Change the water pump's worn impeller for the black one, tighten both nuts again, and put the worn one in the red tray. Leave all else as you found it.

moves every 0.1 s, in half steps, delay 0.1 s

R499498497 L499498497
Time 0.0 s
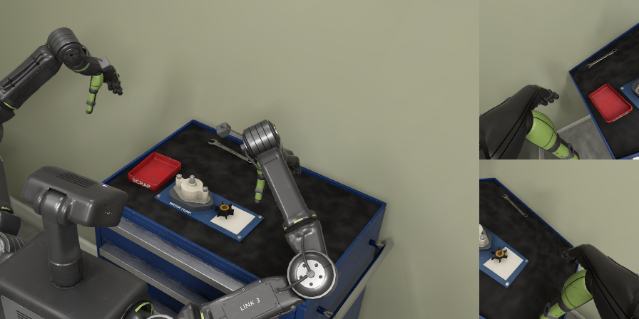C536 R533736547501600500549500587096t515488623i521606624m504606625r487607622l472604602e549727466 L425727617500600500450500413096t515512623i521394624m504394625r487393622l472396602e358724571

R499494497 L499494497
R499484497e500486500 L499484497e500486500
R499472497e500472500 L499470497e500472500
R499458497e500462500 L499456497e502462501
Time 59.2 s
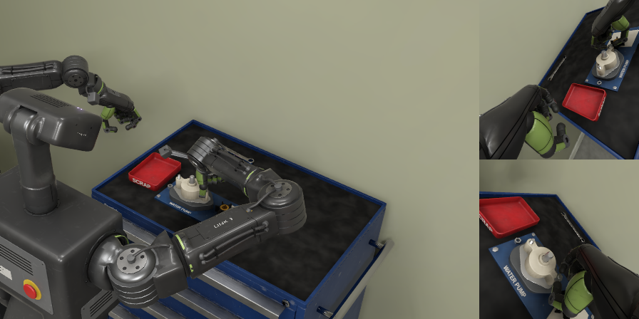C536 R494773585500600499527501596007t518531606i518563607m506543566r491541558l478541553e535713498 L435753619500600500409500459011t518471606i518435608m507456574r490460566l479461559e339711592

R500496496501612498500m500500506l500500503
R497496496501616498500m500500505r500500502l500500502e437496583
R497498496500616500500t500504500i500496500r500500504l500499503
R497498496498616499500e425506576
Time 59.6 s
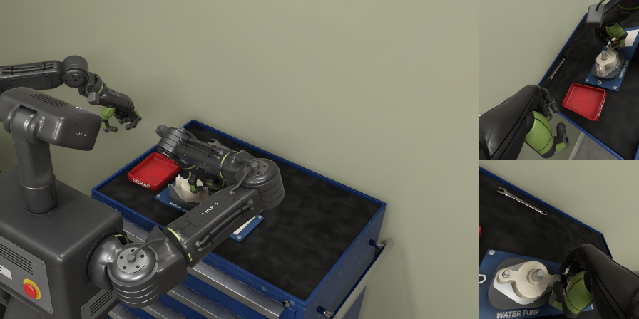C536 R494773584500600501590500545007t517531606i518563607m506543573r490540562l479540557e524711513 L435753619500600500409500459011t518471606i518435608m507456574r490460566l479461559e339711592

R496500494498606499500t500504500i500495500r500500503e427496564
R498496495498562499500t500501499i500499499r500500501
R500498496500510500500t501507496i501494496m500500498r500500498l500500498
R503500495499450502500t501508496i501493496m500500497r500500497
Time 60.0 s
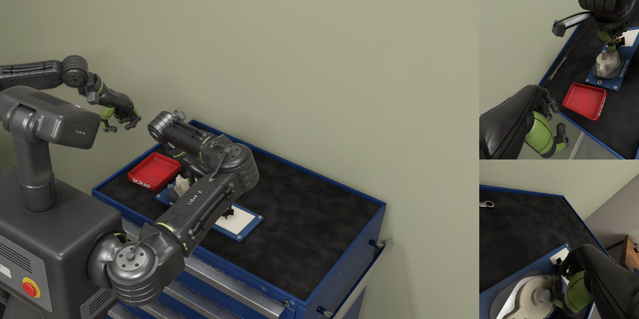C536 R494773584500600500599500486002t517534606i518559607m506543574r490540566l479539559e511711525 L434753620500600500409500459011t518471606i518435608m507456574r490460566l479461559e339711592

R505500496499404502500m500500497r500500497l501500497e551478450
R504500497499386502500t501509496i502492496m500500497r500500497
R504500497499382502500t501510496i502491496m500500497r500500497l501501498
R503502499499382502500t501511495i502490495m500500497l500501498
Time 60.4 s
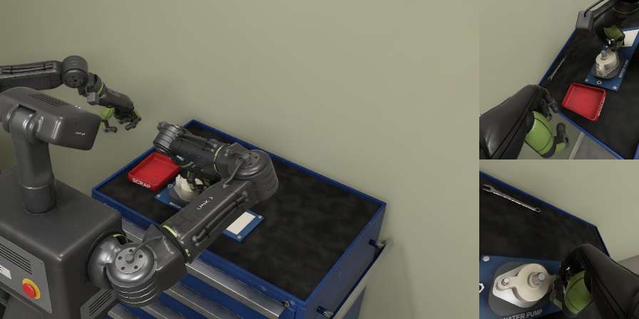C536 R494773584500600500585500553001t518535606i519559607m507543570r490540562l479539556e521708516 L435753619500600500409500459011t518471606i518435608m507456574r490460566l479461559e339711592

R501502498501384503500t500512494m500500497r500501497l500501498
R501504498501394503500i501489494m500500497l500500498
R499504497502408501500m500500497r500501497l500501498e530516450
R499504497502414501500t500511494i502490495l500501498
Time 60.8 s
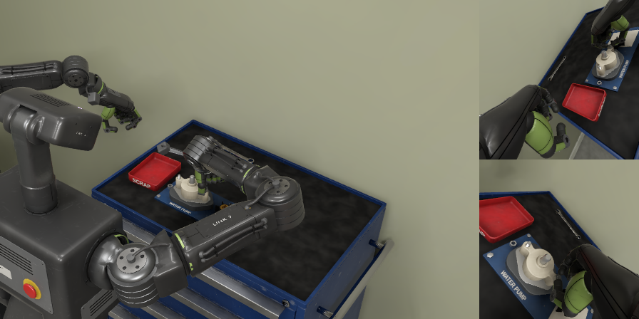C536 R494772585500600500520500598001t518535606i518559607m507543566r490541559l479540554e534712500 L435753619500600500409500459011t518471606i518435608m507456574r490460566l479461559e339711592

R499504497499420502500t500511495m500501498l500501498
R499504497499424502500t500510495m500501498r500501498
R497504496501434503500t500507497i501494497m500500499r500501499
R497504496502464501500t500502499i500498499m500499501r500500501l500500501
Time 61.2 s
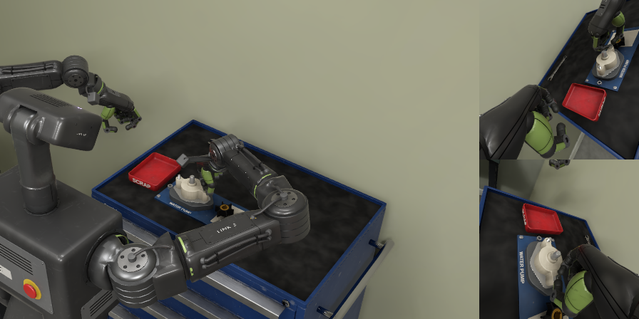C536 R494772585500600500463500593002t518535606i518559607m507544564r490542557l478541551e537716495 L435753619500600500409500459011t518471606i518435608m507456574r490460566l479461559e339711592

R500504496500498500500t501498500i500501500
R500504496500536500500t500496500i499504500
R500502496500562500500
R500496496500572500500t500498500i500502500
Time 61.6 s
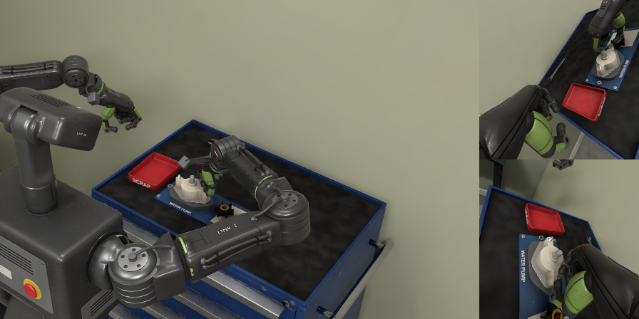C536 R494773585500600500471500596005t518532606i518561607m507543565r490542558l478541553e537717495 L435753619500600500409500459011t518471606i518435608m507456574r490460566l479461559e339711592

R502496496500578500500i500501500m500500502r500499502l500500501
R501498498501584498500m500500506l501499504
R499496497501592498500t500499500
R499496497501604498500m500500505r500500502l500499503
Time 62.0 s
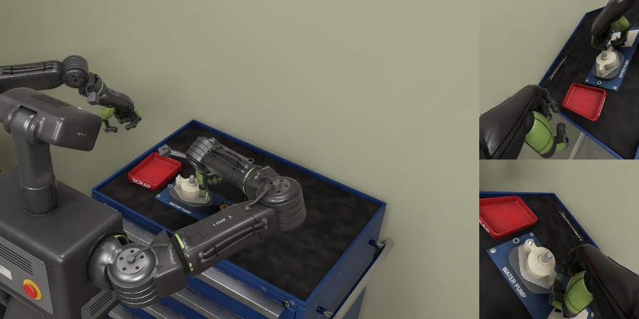C536 R494773585500600500530500595006t518531606i518563607m507543569r490541560l479541555e534711499 L435753619500600500409500459011t518471606i518435608m507456574r490460566l479461559e339711592

R499496497501612498500m500501503r500500502l500499503
R497496496501618498500m500501503e435496583
R498498495500616500500t499504501i500496501r500500505l501499503
R496498494498618499500m500500502e426512574
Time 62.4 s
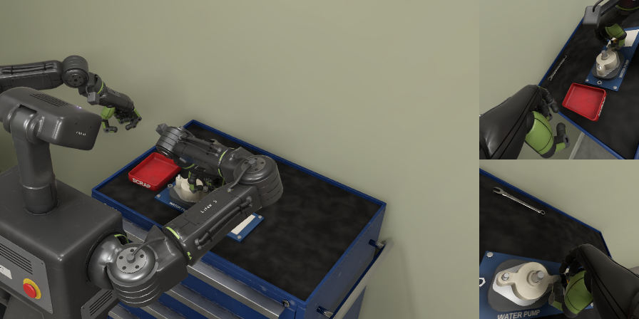C536 R494772585500600501591500541008t518531606i518563607m507544573r491541562l478539558e523709514 L435753619500600500409500459011t518471606i518435608m507456574r490460566l479461559e339711592

R496500494498600499500i501495500e429498560
R497498496500552500500t501502498i501498498
R502496496500498500500m500500498r499500498l500500498
R505500496499440502500t501503498i500497498m500500497
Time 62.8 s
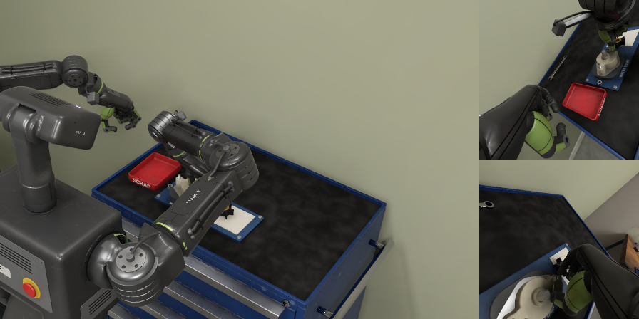C536 R494773584500600500599500487002t517534606i519559607m507543574r491540566l479539560e511709525 L434753620500600500409500459011t518471606i518435608m507456574r490460566l479461559e339711592

R504500497499398502500t500504499i500496499r500500497l500500498e555478445
R504500497499384502500t500505498m500500497r500500497l500501498e569494432
R502500496499384502500t500506497i501495498m500500497
R501502498501382503500t500507497i501494498r500501498l500501498e566514419
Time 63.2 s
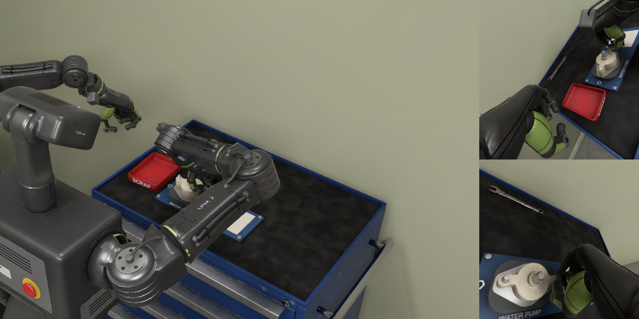C536 R494772585500600500583500556002t518534606i518558607m507544570r490540562l479539557e521707515 L435753619500600500409500459011t518471606i518435608m507456574r490460566l479461559e339711592

R501502498501386503500t500508496i501493497m500500498r500501498l500501498
R499502497502398501500m500500498r500501498l500501498
R499504497500408500500t500509496m500500497r500501498l500501498
R499504497499414502500t500510495i502492496r500501498l500500498e521520468
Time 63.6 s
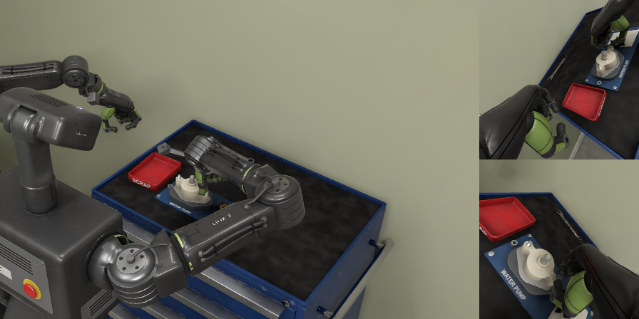C536 R494772585500600500516500599002t518534606i518558607m507544568r490541560l478541555e534711499 L435753619500600500409500459011t518471606i518435608m507456574r490460566l479461559e339711592

R497504496501422503500i502491496m500500497r500501497l500501498
R497504496501426503500m500501498l500501498
R497504496501440503500t500505498i500495498m500500499r500500499l500500499
Rt501500500i500499500m500500501r500500501l500499501
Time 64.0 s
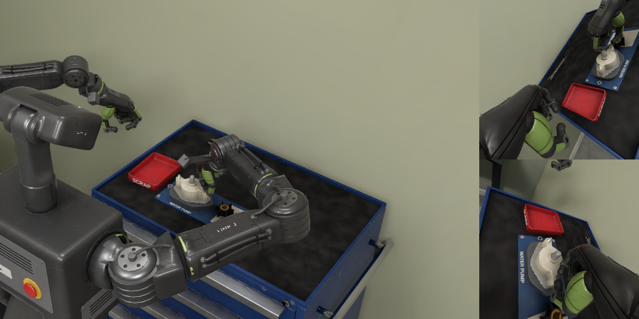C536 R494772585500600500461500592002t517534606i519558607m507544564r490542557l478542552e537715495 L435753619500600500409500459011t518471606i518435608m507456574r490460566l479461559e339711592

R500504496500492500500t500498500i499502500
Rt501496501i500504500r500500502
R500502496t500496500i499503500m500500501
Rt500498500
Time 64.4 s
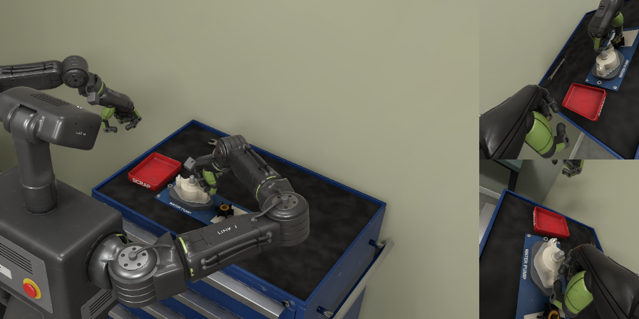C536 R494773585500600500454500589005t518532606i519561607m507544566r490542559l478541553e537718495 L435753619500600500409500459011t518471606i518435608m507456574r490460566l479461559e339711592

Ri500501500m500500504r500500502l501500502
R499496497500514500500i500502500m500500505l500500503
R501496498500544500500m500500506
R502498496501566498500m499500505r500500502l500500502
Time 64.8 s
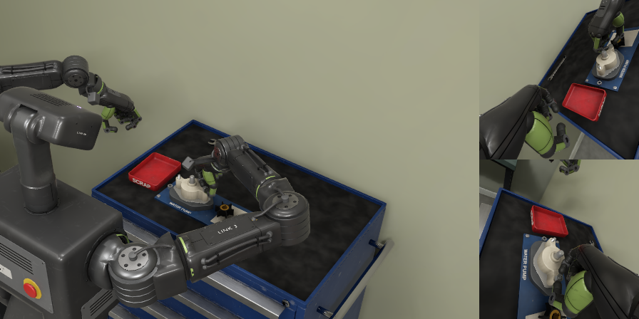C536 R494773585500600500462500592007t518531606i518563607m507544570r490542561l478541556e537717495 L435753619500600500409500459011t518471606i518435608m507456574r490460566l479461559e339711592

R500496496501574498500l500500502
R499496497500578500500r500500502
R499496497502584501500m500500501r500500502
R502498496501594498500
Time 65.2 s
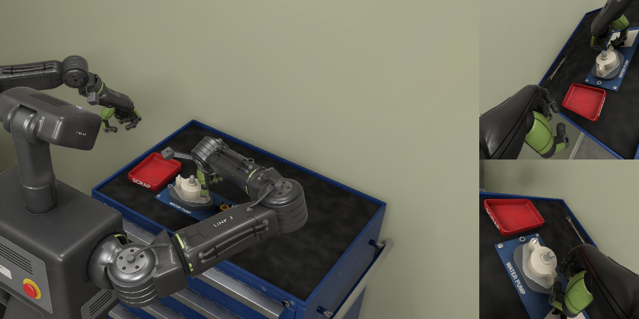C536 R494773585500600500517501598008t518531606i518564607m506544574r490542563l478541558e535711497 L435753619500600500409500459011t518471606i518435608m507456574r490460566l479461559e339711592

R502498496501606498500r500498503l501498502e453486570
R499496497501614498500
R497496496501616498500r500499501l501499501e429496585
R496498495498618499500t500505500i500496500
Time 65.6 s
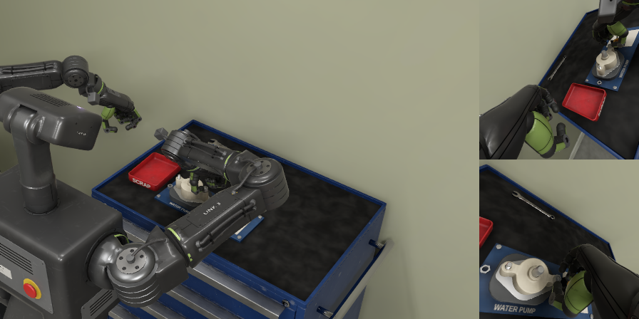C536 R494773585500600501583500556008t518531606i518564607m506543574r490540566l478539560e526708511 L435753619500600500409500459011t518471606i518435608m507456574r490460566l479461559e339711592

R496498494498618499500e427514573
R496498494500590500500i500496500e442508551
R500498496500544500500t500500499i500499500
R502498496499484502500t501505496i501494497m500500498r500500498l500500498e500484496
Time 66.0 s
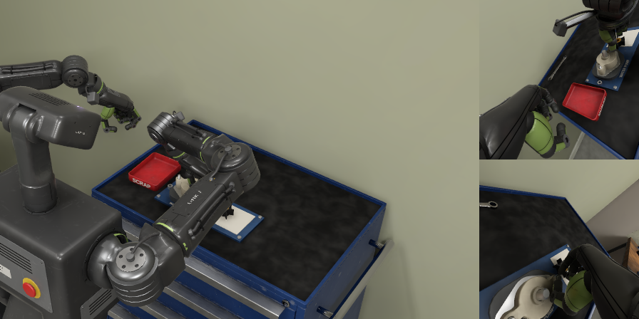C536 R494773584500600501599500486002t518535607i518560607m506543574r490541566l479539559e511710525 L434753620500600500409500459011t518471606i518435608m507456574r490460566l479461559e339711592

R505500496499428502500t501503498i501497498m500500497r500500497
R505500496499394502500t500503499i500497499m500500497l500500498
R504500497499384502500t500505498m500500497r500500498l500501498
R504500497499384502500t499506498i500496499
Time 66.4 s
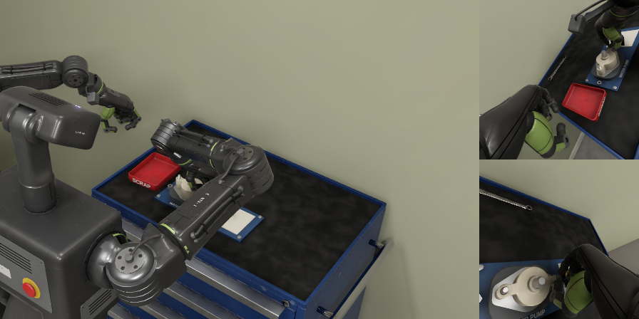C536 R494773584500600500591500541002t518534606i518558606m506543571r490541563l479539557e518706518 L435753619500600500409500459011t518471606i518435608m507456574r490460566l479461559e339711592

R503502499499382502500m500500498r500501498e563510420
R501502498499388502500t500507497i501495498m500500498l501500499
R501502498502404501500t500508497i501494498r500501498l501500498
R499502497501412503500t500508496i501493497m500501498
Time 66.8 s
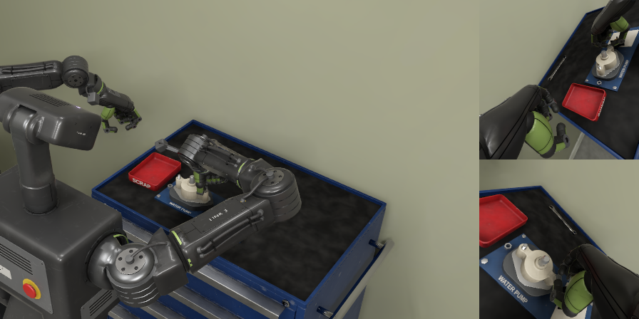C536 R494772585500600499530501595001t518535606i518559607m506543569r490541561l479540556e532708502 L435753619500600500409500459011t518471606i518435608m507456574r490460566l479461559e339711592

R499502497501418503500t500509496i501492497m500501498r499500498e520520470
R499504497501426503500t500509495m500501498l500501498
R499504497501428503500t501510495i502491496m500500498r499501498
R497504496502440501500t500506497i501495498m500500499r500501499l500500499
